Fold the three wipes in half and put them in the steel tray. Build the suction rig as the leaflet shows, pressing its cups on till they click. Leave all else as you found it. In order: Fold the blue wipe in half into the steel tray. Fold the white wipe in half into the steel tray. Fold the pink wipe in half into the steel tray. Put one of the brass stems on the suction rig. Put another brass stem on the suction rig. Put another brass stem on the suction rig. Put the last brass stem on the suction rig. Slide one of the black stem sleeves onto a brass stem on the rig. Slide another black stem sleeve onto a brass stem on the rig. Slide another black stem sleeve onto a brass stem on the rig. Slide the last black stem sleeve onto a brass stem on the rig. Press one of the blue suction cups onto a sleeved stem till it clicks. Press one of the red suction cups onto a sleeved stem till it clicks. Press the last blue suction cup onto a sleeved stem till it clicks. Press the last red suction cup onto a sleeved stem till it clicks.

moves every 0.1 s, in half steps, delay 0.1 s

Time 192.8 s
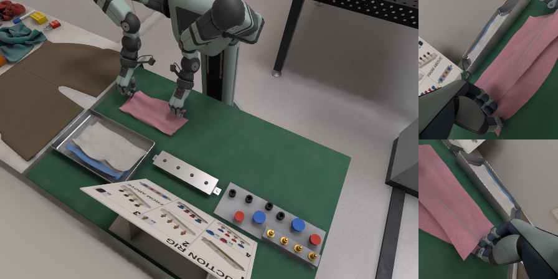C558 R415691429500600500451500413000t514531605i518544604m504542602r490540598e391599484 L466695408499600499550501587011t512482605i518458603m504458602r490458599e511593411

hold
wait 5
Lt501491500
hold
hold
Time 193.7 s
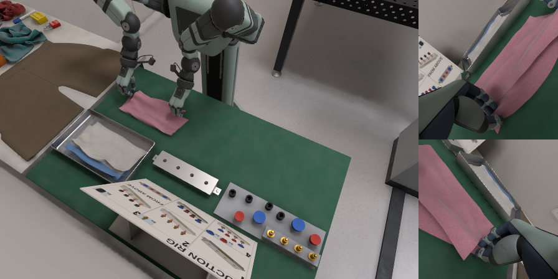C558 R415691429500600500451500413000t514531605i518544604m504542602r490540598e391599484 L466695408499600499550501587009t513479605i518458603m504458602r490458599e511593411

hold
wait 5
Lt501490498
hold
hold
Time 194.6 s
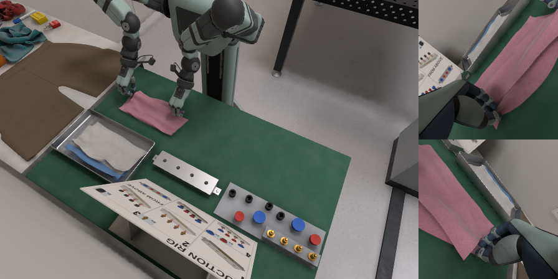C558 R415691429500600500451500413000t514531605i518544604m504542602r490540598e391599484 L466695408499600499550501587002t513473605i518458603m504458602r490458599e511593411

hold
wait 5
L502496501
L502492501
L502488501501500498500
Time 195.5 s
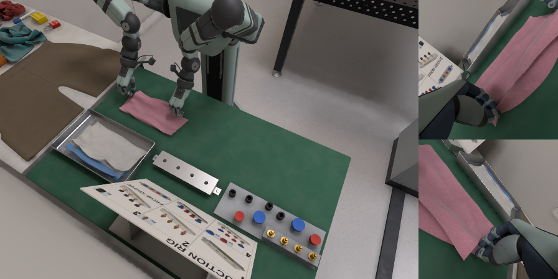C558 R415691429500600500451500413000t514531605i518544604m504542602r490540598e391599484 L466695408499600499550501587000t514470605i518457604m504458603r490458599e511593411

L502486501
L502484501
L502486501
L501490503
